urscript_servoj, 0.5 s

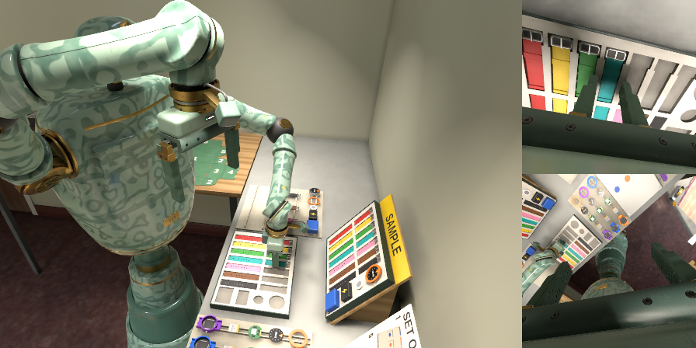R joints 142 22 -117 73 -89 122 -173, 464 -158 583, 3 0 -100, -10 -99 0, 110. L joints 65 38 -101 96 86 -78 112, 396 186 40, 0 0 -100, 40 -92 0, 31. Torso joints 472. Base. Camera 790 -491 885, -46 70 -55, 83 55 -1
servoj([2.4774, 0.3866, -2.0444, 1.2711, -1.5552, 2.1282, -3.0172]) # right
rq_move(0) # right
servoj([1.1386, 0.6610, -1.7675, 1.6762, 1.4956, -1.3608, 1.9495]) # left
rq_move(184) # left
set_torso([0.472])
set_base([0.000, 0.000, 0.0000])

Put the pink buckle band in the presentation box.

servoj([1.2092, 0.8951, -1.7581, 1.9003, 1.5496, -1.4167, 1.9275]) # left
set_base([0.000, 0.000, -0.0003])
